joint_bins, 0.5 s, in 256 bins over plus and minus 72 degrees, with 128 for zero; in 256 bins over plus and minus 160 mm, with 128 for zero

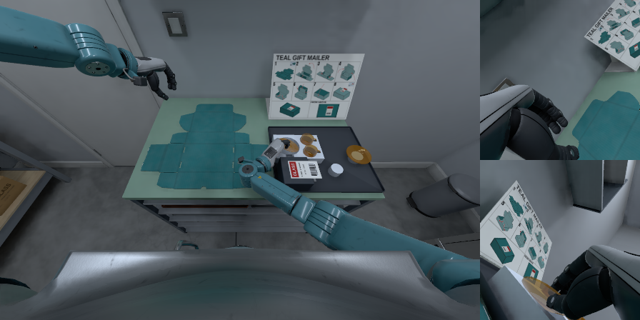R joints 31 0 -56 58 -65 -94 105, 538 -183 64, 53 -59 -62, 41 -46 79, 0, tips 15 40 124, 21 53 126, 4 54 126. L joints -49 141 33 96 75 -16 53, 598 239 290, 19 -7 -98, -92 33 -21, 30, tips 15 -24 124, 21 -69 126, 4 -69 126. Torso joints 401. Base. Head 0 56. Camera 110 0 605, 56 0 -83, 0 -100 0

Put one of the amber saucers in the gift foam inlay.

126 127 127 132 126 125 126 25 128 122 129 128 134 129 128 132 128 128 128 128 128 128 128 128 80 128 128 128 128 128 128 128 128 128 128 128 128 128 128 128
